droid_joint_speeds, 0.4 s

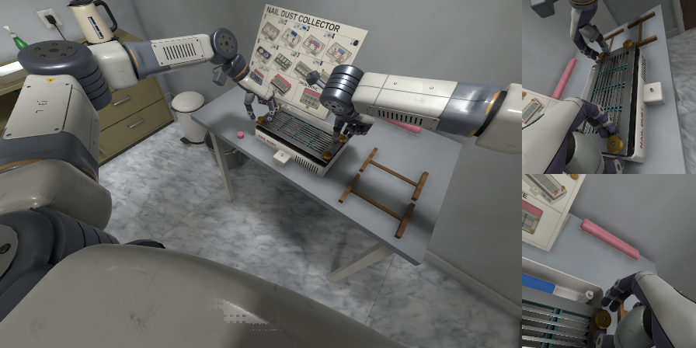R joints 98 10 -106 84 63 -89 110, 622 -25 96, 1 -1 -100, 83 -56 2, 35, tips 15 22 124, 24 72 126, 7 72 125, -10 40 64, -22 39 58. L joints 94 50 -101 78 125 -59 -58, 609 237 96, 0 -1 -100, -27 96 -1, 34, tips 14 -22 124, 24 -71 125, 6 -72 125, -9 -41 61, -21 -39 56. Torso joints 598. Base. Head 23 54. Camera 117 28 519, 54 23 -81, 39 -92 0

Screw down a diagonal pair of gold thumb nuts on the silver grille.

[0.00, 0.41, 0.00, 0.33, -0.16, 0.85, -1.07, 0.64, 0.000, 0.000, 0.000, 0.000, 0.000, 0.000, 0.000, 0.000, 0.000, 0.000, 0.000, 0.004, 0.000, 0.000, 0.000, 0.52, 0.10, -0.70, 0.62, -1.09, 0.77, 2.21, 0.64, 0.000, 0.000, 0.000, 0.000, 0.000, 0.000, 0.000, 0.000, 0.000, 0.000, 0.001, 0.004, -0.001, 0.000, 0.003, 0.006, 0.000, 0.000, 0.000, 0.00, 0.00]
